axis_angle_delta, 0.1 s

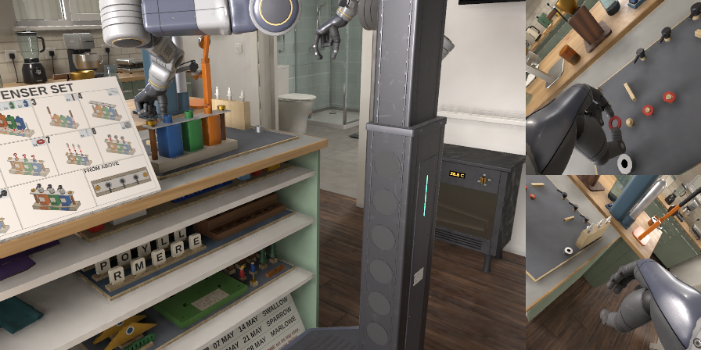R 388 -375 1146, 0 0 -100, 97 26 0, 34, tips 15 22 124, 24 72 126, 6 71 125, -10 40 66, -21 39 59. L 579 208 978, 0 0 -100, -100 0 0, 9, tips 18 -29 107, 18 -63 108, 6 -44 66, -10 -41 59, -21 -40 54. Base. Camera -580 916 1247, 67 -67 -32, -71 -70 -3

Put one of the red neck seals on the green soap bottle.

right position: 0.0 0.0 0.0; gripper: 3.4; thumb: 0.0 0.0 0.0; index: 0.0 0.0 0.0; middle: 0.0 0.0 0.0; ring: 0.0 0.0 0.0; little: 0.0 0.0 -0.1
left position: -3.7 -0.7 3.8; rotation: -0.05 0.97 -0.22 0.3; gripper: 0.0; thumb: -0.1 -0.3 -0.2; index: 0.1 0.5 -0.2; middle: 0.0 -0.1 -0.1; ring: -0.1 -0.1 -0.2; little: 0.0 -0.1 -0.2
base: 0.0 0.0 0.0
